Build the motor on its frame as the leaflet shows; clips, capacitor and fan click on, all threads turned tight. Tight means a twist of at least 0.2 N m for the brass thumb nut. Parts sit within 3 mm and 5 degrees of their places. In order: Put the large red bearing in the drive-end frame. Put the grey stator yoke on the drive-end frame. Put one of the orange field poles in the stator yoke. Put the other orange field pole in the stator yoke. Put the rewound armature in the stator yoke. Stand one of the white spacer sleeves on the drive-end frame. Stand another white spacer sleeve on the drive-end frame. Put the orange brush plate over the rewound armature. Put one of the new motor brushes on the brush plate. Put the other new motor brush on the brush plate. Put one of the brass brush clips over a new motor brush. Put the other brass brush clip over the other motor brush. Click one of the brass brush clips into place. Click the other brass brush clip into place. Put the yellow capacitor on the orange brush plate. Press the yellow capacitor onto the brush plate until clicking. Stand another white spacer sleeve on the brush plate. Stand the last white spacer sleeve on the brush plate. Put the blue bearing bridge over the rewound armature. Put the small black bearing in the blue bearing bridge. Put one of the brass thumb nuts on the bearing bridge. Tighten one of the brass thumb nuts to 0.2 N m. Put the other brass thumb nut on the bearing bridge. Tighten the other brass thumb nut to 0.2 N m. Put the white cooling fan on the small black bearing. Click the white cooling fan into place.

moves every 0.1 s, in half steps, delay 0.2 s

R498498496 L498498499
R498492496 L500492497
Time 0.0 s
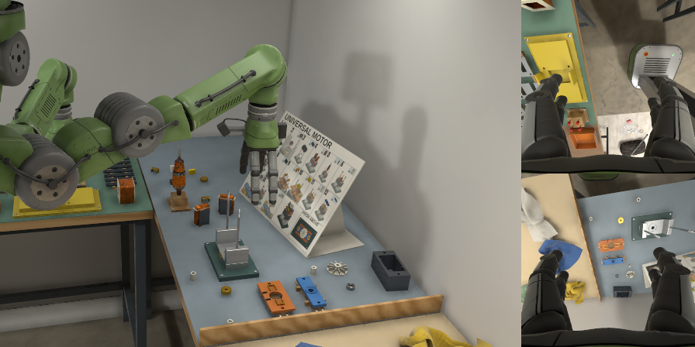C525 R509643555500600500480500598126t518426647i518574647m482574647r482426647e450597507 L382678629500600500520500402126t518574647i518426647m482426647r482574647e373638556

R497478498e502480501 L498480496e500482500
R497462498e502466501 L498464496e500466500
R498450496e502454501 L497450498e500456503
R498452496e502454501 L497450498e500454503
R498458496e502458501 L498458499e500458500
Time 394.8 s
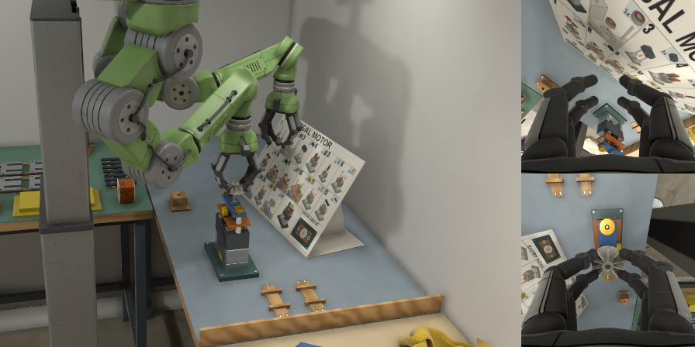C525 R496669602500600500404500471028t519479646i518523647m482523647r482477647e455630542 L525664672500600500590500456030t519523647i518477647m482477647r482523647e454624650

R498520499
R498518499
R498514499
R498508499
hold
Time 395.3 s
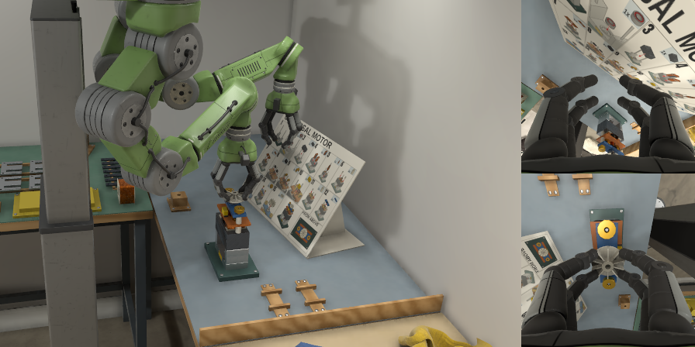C525 R496675602500600500404500471028t519479646i518523647m482523647r482477647e455633541 L525665672500600500590500456030t519523647i518477647m482477647r482523647e454624650

Rt500506498i500489497m500488496r500512497
Rt500507498i500487496m500487496r500513496
Rt500508497i500486495m500486495r500515495
hold
Rt500504498i500491497m500491497r500510497
Rt500497500i500499499m500499499r500501499
Rt500493501i500505500m500505500r500495500
Rt500492501i500506500m500507500r500494500
Rt500493501m500507501r500494501
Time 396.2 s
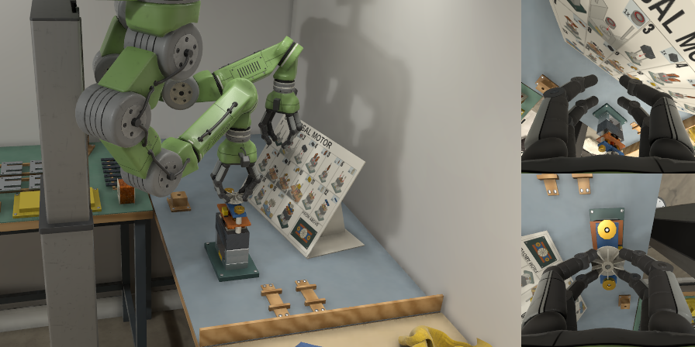C525 R496675602500600500404499471032t519476646i518524646m482523646r482476646e454633541 L525665672500600500590500456030t519523647i518477647m482477647r482523647e454624650

Rt500498500m500505500r500497500
Rm500501500
hold
R498492499
R498484499
R498480499
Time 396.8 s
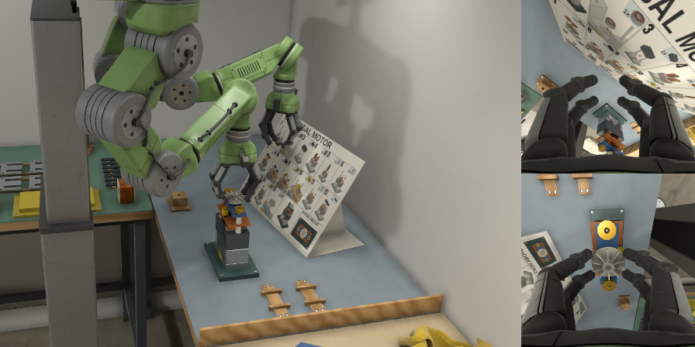C525 R496675602500600500404500471042t519471647i518529646m482530647r482471646e454633541 L525664672500600500590500456030t519523647i518477647m482477647r482523647e454624650

R498480499
R498486499
hold
hold
Rt500503500i500498500m500497500r500502500
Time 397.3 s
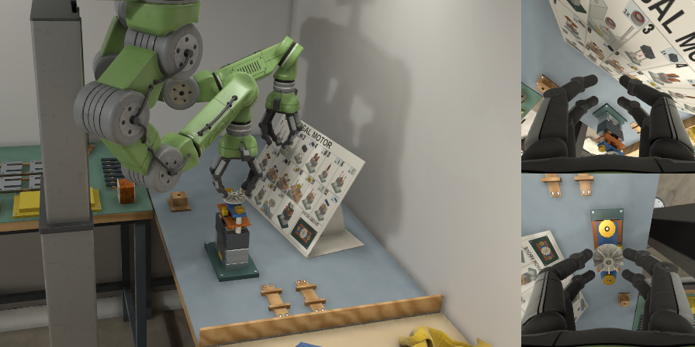C525 R496671602500600500404499471042t519471647i518529646m482530647r482471646e455631542 L525665672500600500590500456030t519523647i518477647m482477647r482523647e454624650

Rt500508500i500492500m500491500r500508500
Rt500512500i500489500m500488500r500511500
Rt500512500i500489500m500488500r500511500
Rt500502500i500498500m500497500r500502500
Rt500505498i500493498m500492497r500507498
Rt500503500i500496500m500496500r500504500
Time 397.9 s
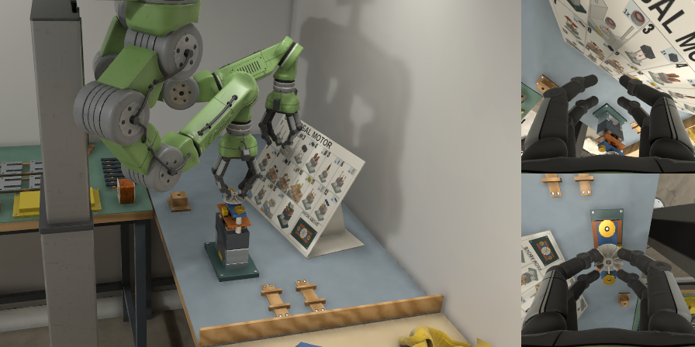C525 R496671602500600500404500471018t519484647i518518646m482517647r482481646e455631542 L525665672500600500590500456030t519523647i518477647m482477647r482523647e454624650

hold
Rt500499501i500501501m500502501r500499501
Rt500504498i500495498m500495498r500505498
R496500499t499500500i500499500m500499500r500502500
R497508498t500500501m500500501
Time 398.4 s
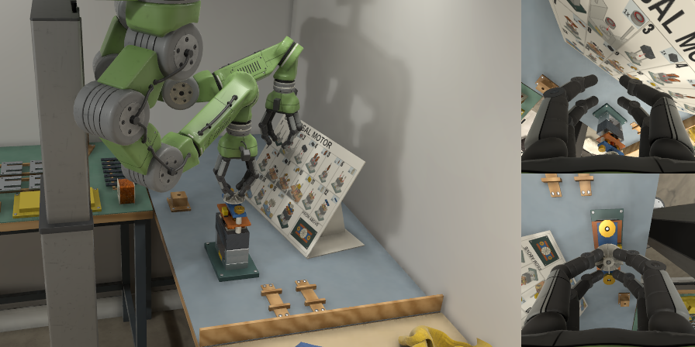C525 R496671602500600500404500471011t519487646i518514646m482513646r482485646e455631542 L525665672500600500590500456030t519523647i518477647m482477647r482523647e454624650

R498514499t500498501m500502501
R498518499
R497522498
R497528498
R498534496i500500501m500501501
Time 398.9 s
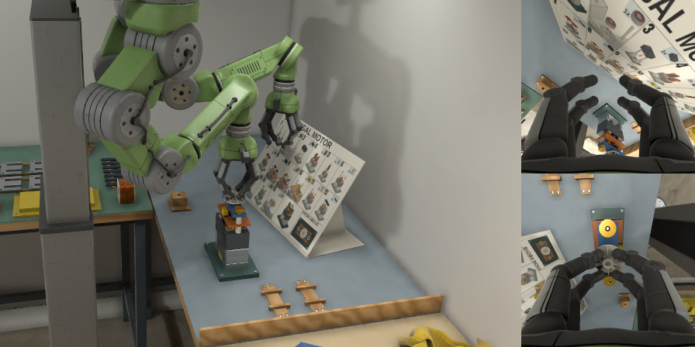C525 R496672603500600500404500471011t518487646i518514646m482513646r482487646e455632542 L525664672500600500590500456030t519523647i518477647m482477647r482523647e454624650

Rt500501500i500498500m500498500r500503500
R498530496t500505499i500493498m500492498r500508498
R498512496t500508497i500488496m500488496r500513495
R498492496
R494486498m500493497
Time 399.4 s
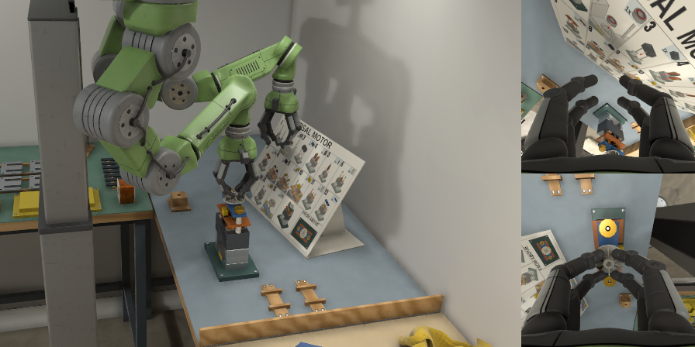C525 R496673602501600500404501471002t519490644i518508644m482507644r482493644e455633542 L524665672500600500590500456030t519523647i518477647m482477647r482523647e454624650

R494488498502500501500t500494503i500508504m500507503r500493503
hold
R497498498
hold
hold
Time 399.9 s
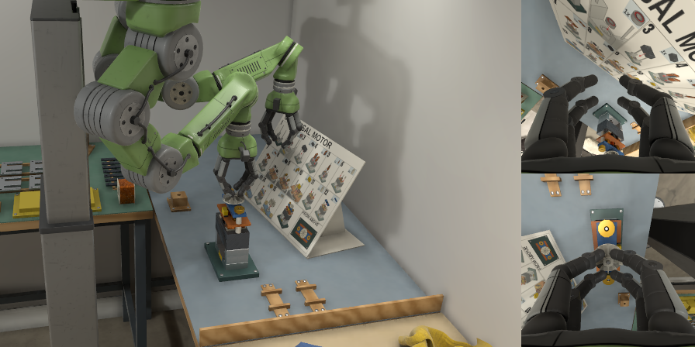C525 R496671602500600500404500470010t519487647i518513647m482513646r482488646e455631541 L524664672500600500590500456030t519523647i518477647m482477647r482523647e454624650

R506480499t500496500i500504500m500504500r500495500
R515462493t500491500i500510500m500510500r500490500
R538456486t500491500
R563464479e515478526
R586476474t500498500e528492536
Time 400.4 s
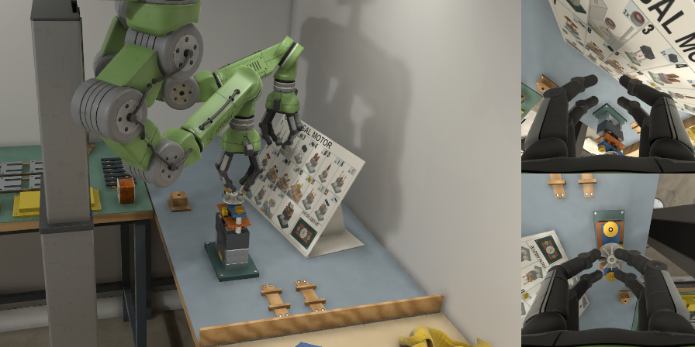C525 R500665601499600500404499470025t519479647i518520647m482520647r482480646e455627543 L525665672500600500590500456030t519523647i518477647m482477647r482523647e454624650

R597490472e539500539
R600500469
R599504471
R589504474
R575504476
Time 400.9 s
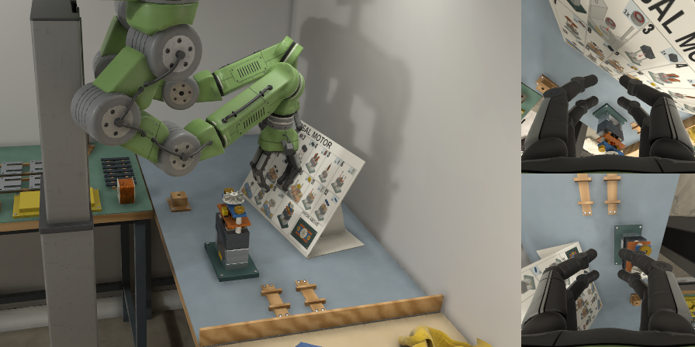C525 R527663593498600500404498470030t519477647i518523647m482523647r482477646e466625553 L525665672500600500590500456030t519523647i518477647m482477647r482523647e454624650

R554502480
R537500487
R518500493
R504500498
hold
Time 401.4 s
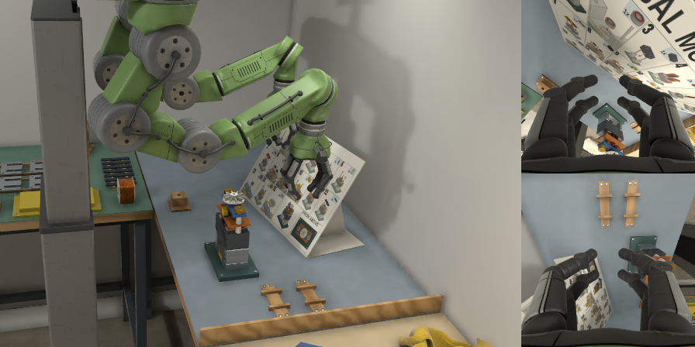C525 R539663590499600500404499470030t519477647i518523647m482523647r482477646e474625556 L525664672500600500590500456030t519523647i518477647m482477647r482523647e454624650

hold
R497500500501500498500
hold
hold
hold
